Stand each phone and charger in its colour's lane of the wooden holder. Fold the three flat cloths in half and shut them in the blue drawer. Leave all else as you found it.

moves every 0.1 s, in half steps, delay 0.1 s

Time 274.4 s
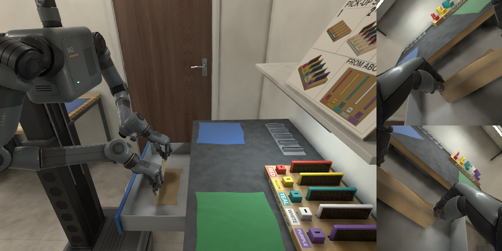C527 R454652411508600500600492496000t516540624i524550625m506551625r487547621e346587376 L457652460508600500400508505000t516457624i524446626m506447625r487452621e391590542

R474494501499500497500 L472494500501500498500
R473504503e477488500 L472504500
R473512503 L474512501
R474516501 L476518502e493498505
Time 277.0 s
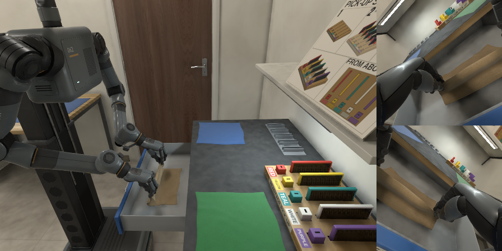C527 R451662411524597499597476495000t516540624i524550625m506551625r487547621e338586389 L454661460524597499403524505000t515457625i524446626m506447625r487452621e387591540

R517504498501500491500e506506513 L518504501499500490500
R517502498502500489500e507506511 L516504500499500490500
R517504498499500490500e508506509 L517504498499500490500
R516504500499500490500e512506503 L517504498501500491500
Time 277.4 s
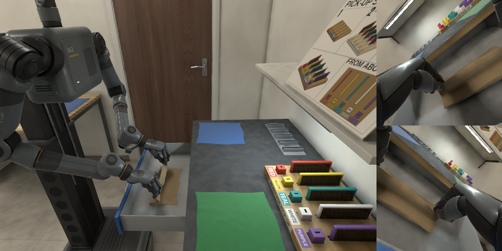C527 R455662411531595499595469495000t516540624i524549625m506551625r487547621e340588392 L458662460531595498405531504000t515457625i524446626m506447625r487452621e389591539

R517504498501500491500e514506492 L517504498501500491500
R517506498501500491500e518506476 L517504498499500490500
R517504498501500491500e522506469 L517504498498500492500
R512504500502500497500e516504484 L513506501
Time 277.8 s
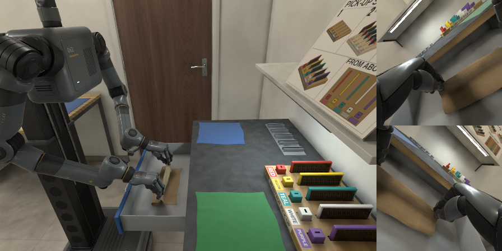C527 R459663411538593498593462496000t516540624i524549625m506551625r487547621e344589388 L462663460537593498407537504000t515457625i524446626m506447625r487452621e391591538

R504508500501500503500e507504504 L509508501502500501500
R502506501500500507500e502504517 L502508501501500505500
R497506501500500507500e499502518 L496506500500500507500
R496506500500500507500e499502509 L493506500499500509500
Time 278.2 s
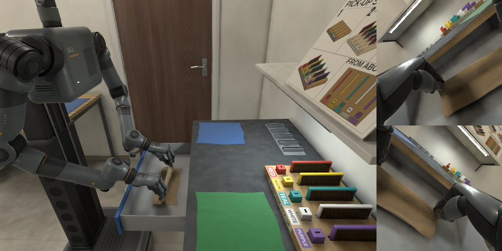C527 R460665411535594499594465496000t516540624i524549625m506551625r487547621e345590390 L463665460536593498407536505000t515457625i524446626m506447625r487452621e392592537

R496506500499500509500e501502498 L494506499501500510500
R496506500499500509500 L496506500501500510500
R496506500499502509500 L497506501499500509500
R497506501501502510500 L497506501499500509500
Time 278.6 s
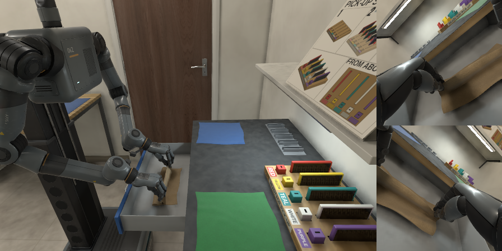C527 R459666411530595499595470496000t516540624i524549625m506551625r487547621e345590390 L462666460530595498405530505000t515457625i524446626m506447625r487452621e391592537

R499506502501500510500 L497506501501500510500
R500504500499500509500 L500506500501498510500
R500506500499500509500 L501504498499498509500
R500506500501500510500 L500504500499500509500
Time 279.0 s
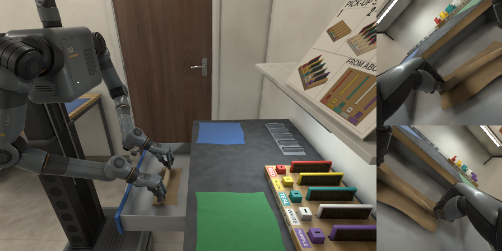C527 R458668411522597499597478495000t516540624i524550625m506551625r487547621e348590385 L461668460522597499403522504000t515457624i524446626m506447625r487452621e391592536

R502504501501500510500 L500506500502500508500e511496502
R500504500499500509500 L502506501502500508500
R500506500499500509500 L500506500501500510500
R501506498501500510500 L500506500499500509500
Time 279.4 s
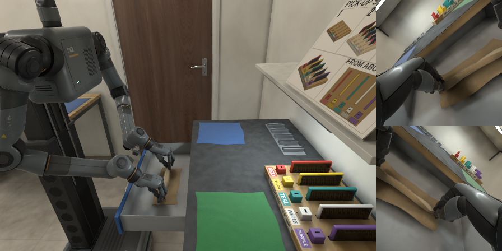C527 R458669411516599499599484495000t516541624i524550625m506551625r487547621e351590381 L461669460516599499401516504000t515457624i524446626m506447625r487452621e393592536

R500504500501500510500 L500504500499500509500
R502504501499500509500 L500506500501500510500
R502506501499500509500 L500506500501500510500
R502508501501500510500 L502506501501500510500
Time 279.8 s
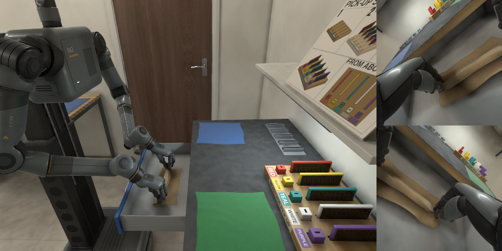C527 R458670411509600499600491495000t516541624i524550625m506551625r487547621e354591379 L461671460509600499400509504000t515457624i524445626m506447625r487452621e394592536

R500508500501500510500 L502506501499500509500
R500506500499500509500 L500506500500500507500
R503504499500500507500 L500506500500500507500
R502504501500500504500 L500506500
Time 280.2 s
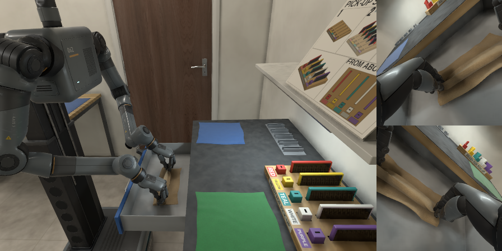C527 R458672411502600500600498495000t516541624i524550625m506551625r487547621e357591377 L461672460503600500400503504000t515457624i524445626m506447625r487452621e395592535

R500504500500500504500 L502504501500500504500
R500502500 L500502500
hold
hold
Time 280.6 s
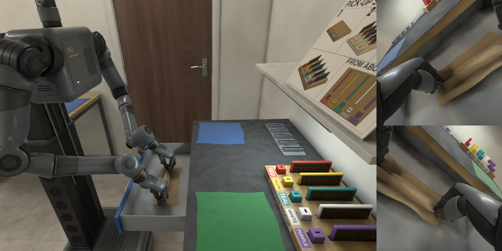C527 R458673411499600500600501495000t516541624i524550625m506551625r487547621e358591377 L461673460500600499400500504000t515457624i524445626m506446625r487452621e396592535

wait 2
R500502500 L500502500
R500506500 L500506500
R500506500 L500510500
R500506500 L502512501
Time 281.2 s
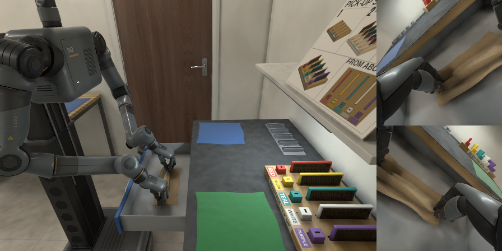C527 R458673411500600500600500495000t516541624i524550625m506551625r487547621e359591377 L461673460500600499400500504000t515457624i524445626m506446625r487452621e396592534

L502510501501500503500
L500506500
R500504500 L499504502
hold
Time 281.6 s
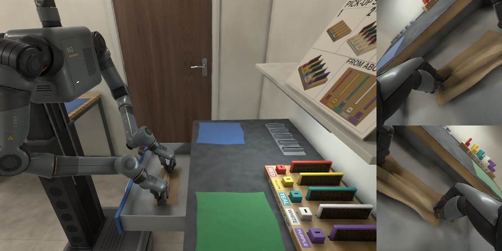C527 R458673411500600500600500496000t516541624i524550625m506551625r487547621e359591377 L461674460499600500400499504000t515457624i524445626m506447625r487452621e396592534

L501504503
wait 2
R501504498t505529486i499484493m500491495r500503501 L502504501t506468485i498520491m500509495r500497500
R505504499t502510494i500499498m500504498r499508501 L504504500t503490495i500502498m500496498r499492500
R507504500t501486500i502519501m500521501r498527502 L506504501t502514500i501486499m500483500r498473502
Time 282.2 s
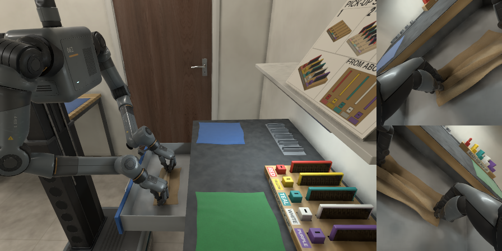C527 R458673411500600500600500496000t516541624i524550625m506552625r487549621e359591377 L461674460499600500400499504000t515457624i524445626m506446625r487451621e396592534

R507504500t501477500i502523501m500523500r498526500 L509504501t501524500i502480499m500478500r497471502
R508502498t503473501i502523500m500520500r498520500 L511502502t502528499i502479499m500480500r498480500
R507500500t500484500i502517498m500509499r499507498 L509500501t501527498i502483499m500487500r499493498
R507500500t500495500i501506499r500502499 L507502500t501519497i501495499m500497500
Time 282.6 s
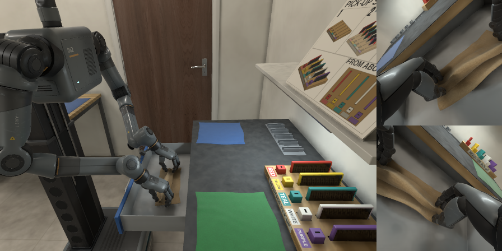C527 R460674411499600500600501495038t517519624i526573625m506575625r485575622e360592377 L463674460499600500400499504036t517478624i526425625m506424624r485424622e397592533

R507500500i500501500 L505500499t500513497i500501500m500501500
R509498501 L507500500t499501500i500501500m500501500r500502500
R509500501 L507502500t500482500i499507499m500503499r500503500
R507502500 L507504500t501468497i499513498m500506498
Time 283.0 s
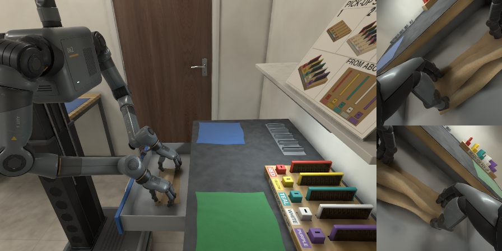C527 R461673411500600500600500495043t517517624i526576625m506576625r485576621e362592377 L464674460499600500400499504051t517491621i526423624m506424624r485425621e398592533

R507502500 L507504500t502465493i499516497m500507498
R507502500 L507504500t502475494i499513498m500508499r500503500
R507504500 L509504501t501491498m500507500r501507500
R507504500 L509502501t499504503i500502501m500505501r501509500
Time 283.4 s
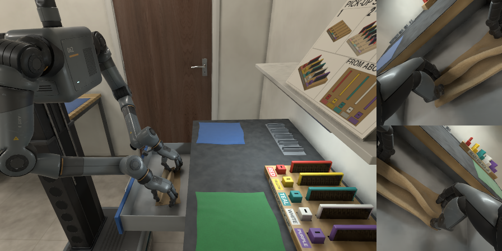C527 R463674411499600500600501495042t517517624i526576625m506576625r485576621e363592378 L466675460499600500400499504004t519456617i525439622m506432622r485428621e399592532

R507504500 L507502500t499508504i500500501r501509500
R507504500 L505504499t499509504i500498501m500502501r501506500
R503504499t500501500 Lt499507503i500498501r500505500
L499504502500500500500t499507502
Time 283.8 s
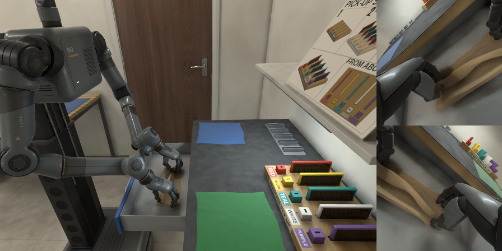C527 R464675411500600500600500496043t517517624i526576625m506576625r485576621e365593378 L467675459499600500400499505007t518462620i525438623m506437623r486438621e400592531

Lt499507502i500499501m500499501
Lt499507502i500499501r500501500
L499506502m500499501r500501500
Rt500502500 Lt500506502
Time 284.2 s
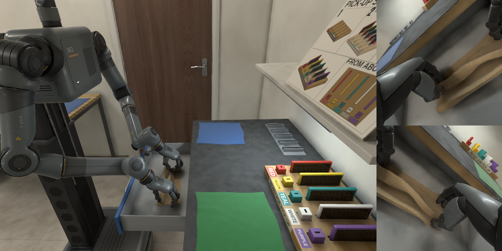C527 R464675411499600500600501495043t517517624i526576625m506576625r485576621e365593378 L467675459500600500400500505011t517465621i525438624m506437623r486440621e399592531

Lr500501500
Lt500506502
Rt500504500i500498500m500499500r500495500 L498504503i500498500m500499501
R500498500t500510498i500494499m500497499r501494500 L498500503t500508502i500496500m500497501r500496500
R500492500t501516497i499491498m500495499 L499494502t499509502i500495501m500495501r499491500
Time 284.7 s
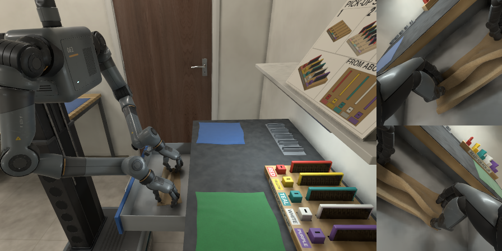C527 R464674411499600500600501495040t517519624i526575625m506576625r485574621e365593378 L467675459499600500400499505014t517467622i525436624m506437624r486441621e399592532

R500486500t501515497i499491498m500495499r500496500 L497488501i500495500m500495500r499491500
R498480499t501506499i500496500r500497500 L497480501t500506500i500497500r499493500
R498476499t500499501r500496500 L497474501t500502500m500498500
R497472501t499487503i501507502m500502501r500505500 L498470499
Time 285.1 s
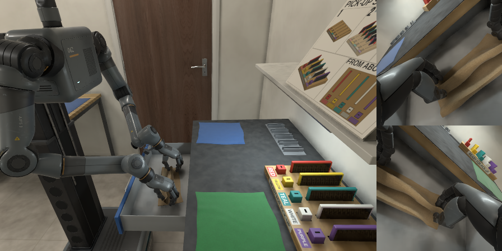C527 R464671411499600500600501495019t518533621i525567623m506571623r486568621e363592376 L467671460499600500400499504027t517475624i526431624m506432624r485432621e399592533

R499472502t499487502m500503501 L497470501501500498500
R497480501 L496478500
hold
hold
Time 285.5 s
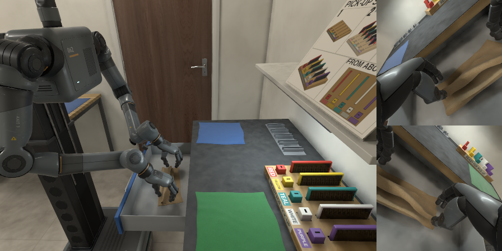C527 R464666411499600500600501495036t517520623i526573625m506573624r485573621e362591375 L466666460500600500400500504028t517476624i526431624m506431625r485431621e398591535

R500500500 L500500500
hold
R496502502 L496504500
R487508506 L492510498
R484512507 L490514497
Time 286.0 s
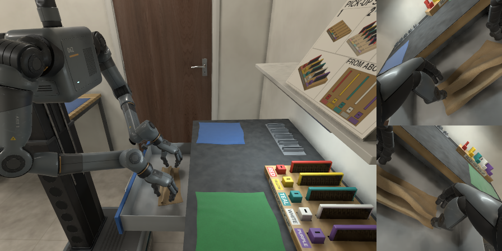C527 R463667411499600500600501495037t517520623i526573625m506573624r485574621e361591376 L466667460500600500400500504028t517476624i526431624m506431625r485431621e397591534

R486514508 L492516498
R492518507 L494516499
R495520501 L497516501
R498518499 L499516502
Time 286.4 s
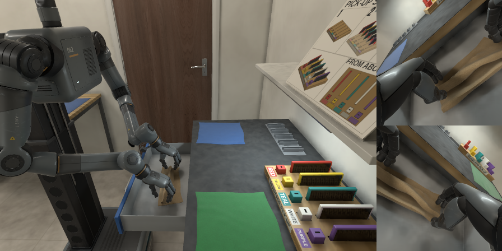C527 R460670413499600500600501495037t517520623i526573625m506573624r485574621e360592378 L464670459500600500400500504028t517476624i526431624m506431625r485431621e397592533

R498518499 L500516500
R500512500
hold
L500500500
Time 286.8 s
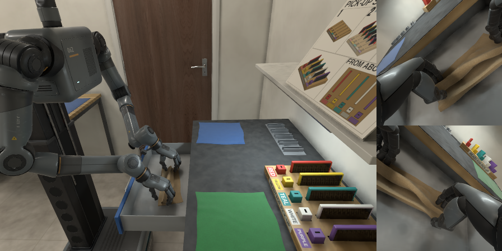C527 R460673412499600500600501495037t517520623i526573625m506573624r485574621e361592378 L464673459500600500400500505028t517476624i526431624m506431625r485431621e397592532

hold
Rt500502500i500498499m500499500r500499500 Lt500497500m500501500r500501500
Rt500506500i499494499m500495500r500495500 Lt500493500i500504500m500505500r500505500
hold
Ri500496500m500495500r500495500 Lt500494500i500504500m500505500r500505500
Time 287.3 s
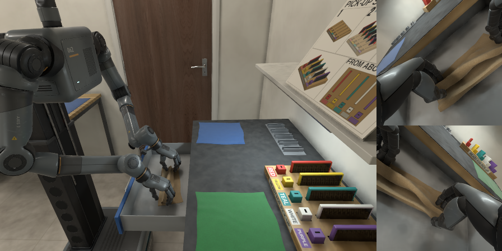C527 R460673413499600500600501495029t517524623i525568624m506570624r485570621e361592378 L464673459500600500400500504020t517471624i525434624m506435625r486434621e397592532

Rt500504500i500497500m500495500r500495500 Lt500495500i500504500m500505500r500505500
Ri500497500m500495500r500495500 Lt500495500i500504500m500505500r500505500
Rt500504500i500497500m500495500r500495500 Lt500495500i500504500m500505500r500505500
Rt500504500i500497500m500495500r500495500 Lt500495500i500504500m500505500r500505500
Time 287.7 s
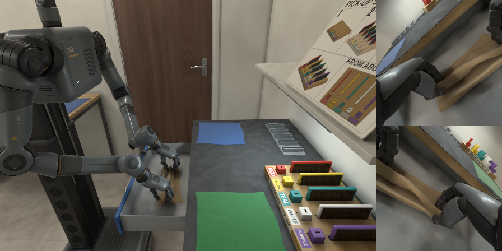C527 R460673413499600500600501495020t517528623i525565624m506564624r486564621e361592378 L464673459500600500400500504009t517465624i525438624m506440625r486440621e397592532

Rt500504500i500497500m500495500r500495500 Lt500495500i500504500m500505500r500505500
Rt500504500i500497500m500495500r500495500 Lt500495500i500504500m500505500r500505500
Rt500504500i500497500m500495500r500495500 Lt500495500i500505500m500505500r500506500
Rt500504500i500497500m500495500r500495500 Lt500494500i500505500m500506500r500506500
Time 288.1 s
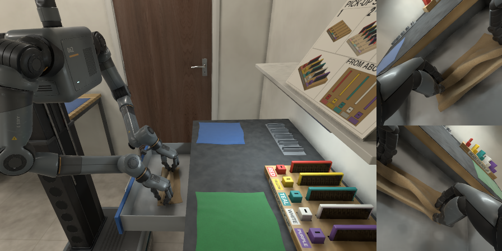C527 R460673413499600500600501495011t517532623i525562624m506558625r486559621e361592378 L464673459500600500400500504001t517461624i524442625m506445625r487446621e397592532

Rt500504500i500496500m500495500r500495500 Lt500493499i499506500m500507499r501506500
Rt500504500m500495500r500495500 Lt500496499i499507500m500507499
Rt500504500i500496500m500495500r500494500 Li499508499m500504498
Rt500505500i500496500m500495500r501494500 Lt501491498m500504498
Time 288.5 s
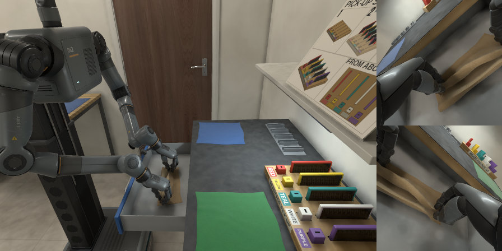C527 R460673413499600500600501495002t517537624i524558624m506553625r487552621e361592378 L464673459500600500400500504000t516463626i524446626m506448626r487452621e397592532

Rt500505500i500496500m500495500 Lt502476492i499511495m500507496
Rt500506500i500496500 Lt505464485i499517492m500511494
Rt500504499i500495500 Lt506457480i498521489m500514492r500501500
Rt500503499i499494500r500499500 Lm500515492
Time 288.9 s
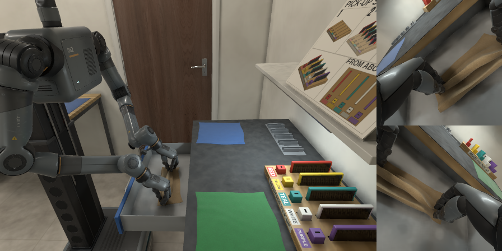C527 R460673413499600500600501495000t516537625i524555625m506552627r487548621e361592378 L464673459500600500400500504000t516462625i524448625m506447626r487452621e397592532

Ri499493499
Rt501509498i500497499m500496498
Rt502522493i499491496m500492496
Rt504534486i499485493m500489494
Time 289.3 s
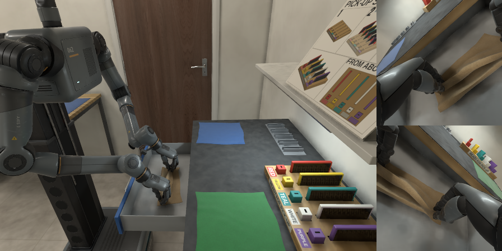C527 R460673413499600500600501495000t516535625i524550625m506551626r487547621e361592378 L464673459500600500400500504000t516460625i524445626m506446627r487453621e397592532

Rt506541480i498481490m500487492
hold
Rt506540481
hold
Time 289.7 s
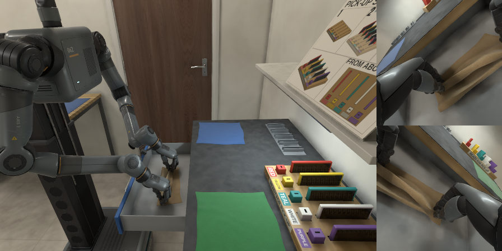C527 R460673413499600500600501495000t517539624i524552625m506552626r487547621e361592378 L464673459500600500400500504000t516460625i524445626m506446627r487453621e397592532

hold
Rm500485492
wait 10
R502488501 L500488500
R503476499 L500476500
R503470499 L500470500
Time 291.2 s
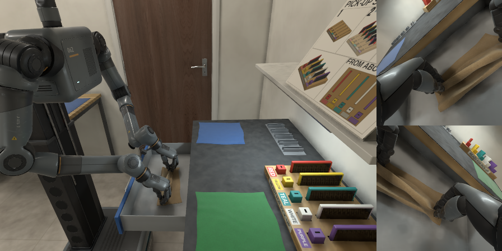C527 R461671413500600500600500495000t517540624i524553625m506552627r487547621e360592378 L464671459500600500400500504000t516460625i524445626m506446627r487453621e396592533

R503470499501500498500 L500472500
R503470499 L502472501500502500500
R503470499 L502470501e506494513
R503470499 L502470501e506494513
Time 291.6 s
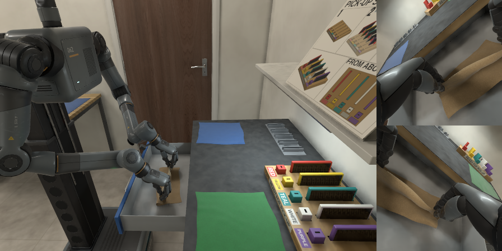C527 R461665412500600501600500495000t517540624i524553625m506552627r487547621e359591376 L464665459500600500400500505000t516460625i524445626m506446627r487453621e396591536

R503470499 L502470501
R503470499 L500472500
R503472499 L500472500
R503476499 L500476500
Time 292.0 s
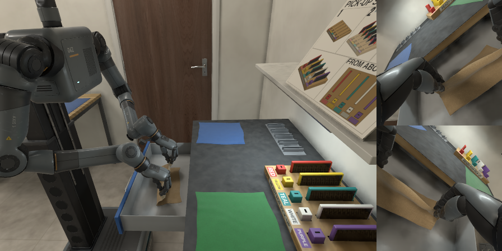C527 R462659412500600501600500495000t517540624i524553625m506552627r487547621e359590374 L465658459500600500400500505000t516460625i524445626m506446627r487453621e397590538

R503482499498502499500 L500482500
R503490499 L500492500
R500496500500500500500
hold
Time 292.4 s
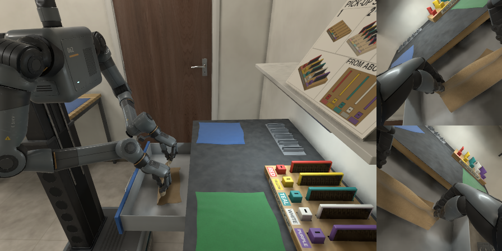C527 R462655412501600500600499494000t517540624i524553625m506552627r487547621e358590374 L465655459500600500400500505000t516460625i524445626m506446627r487453621e397590538

hold
hold
R504488500 L504486500
R507474500 L506472501
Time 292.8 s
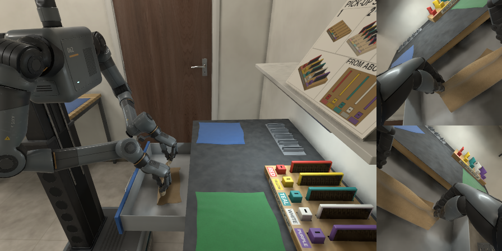C527 R462654412501600500600499495000t517540624i524553625m506552627r487547621e359590374 L465654459500600500400500505000t516460625i524445626m506446627r487453621e397590538

R510462499e508496486 L509464501
R508460498 L509462501
R509460501 L509458501e512494507
R509460501 L507460500e512494507
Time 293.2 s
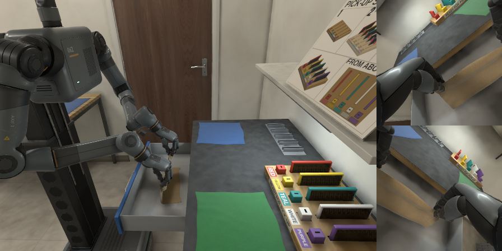C527 R464646412501600500600499495000t517540624i524553625m506552627r487547621e360590372 L467646460500600500400500505000t516460625i524445626m506446627r487453621e398589539

R510458499 L509460501e511496504
R510458499 L508460502e510496503
R510460499 L509460501
R512460500 L511460502
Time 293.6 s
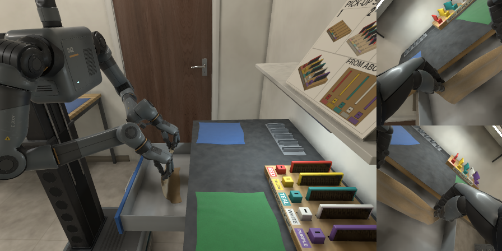C527 R466637412501600500600499495000t517540624i524553625m506552627r487547621e362589370 L469638460500600500400500505000t516460625i524445626m506446627r487453621e400588540

R513462501 L513460501
R518462501 L518462501
R521464500 L522466501499500497500
R526468499499500497500 L525468501
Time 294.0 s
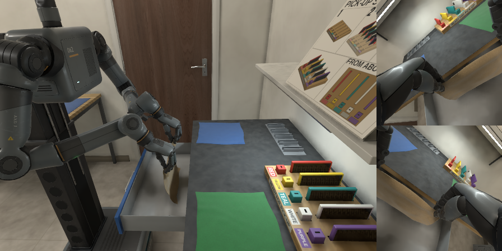C527 R470629412501600500600499495000t517540624i524553625m506552627r487547621e367590370 L473629460501600500400501505000t516460625i524445626m506446627r487453621e403588540

R530472501500500496500 L530472501500500496500
R532474500500500496500 L532474500500500496500
R534478501499500495500 L534478501499500495500
R537480500500500493500 L537482500500500493500e523492500
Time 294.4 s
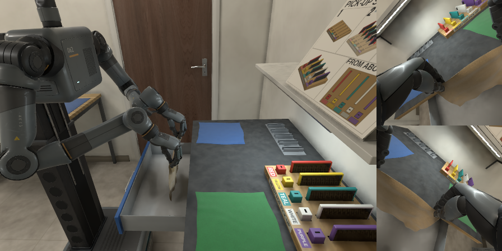C527 R477624412504600500600496495000t517540624i524553625m506552627r487547621e373591371 L480624460504600499400504505000t516460625i524445626m506446627r487453621e407587539

R537486500500500493500 L538486501500500493500e524490498
R538490501500500493500 L538490501500500493500
R539496500500500493500 L539496500500500493500
R539500500500500493500 L539502500500500493500
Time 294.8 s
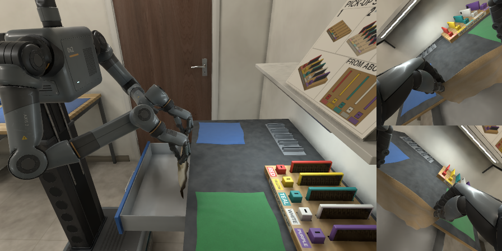C527 R484622412508600499600491495000t517540624i524553625m506552627r487547621e377591371 L487622461509600499401509505000t516460625i524445626m506446627r487453621e411585539

R539504500500500493500 L539506500500498493500
R538508499501500491500 L539506500498498492500
R538508499501500491500 L538508499499500490500
R538510499501500491500 L538510499501500491500
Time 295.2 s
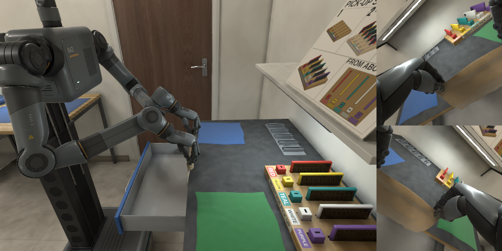C527 R494623412514599499599485495000t517540624i524553625m506552627r487547621e383592373 L497624460515599499401515504000t516460625i524445626m506446627r487453621e414585536

R539510500501500491500e525498501 L538510499500500493500
R538512499500500493500 L539510500500500493500
R538514499498500492500 L538514499499500490500e516494493
R536516498499500490500 L536516498499500490500
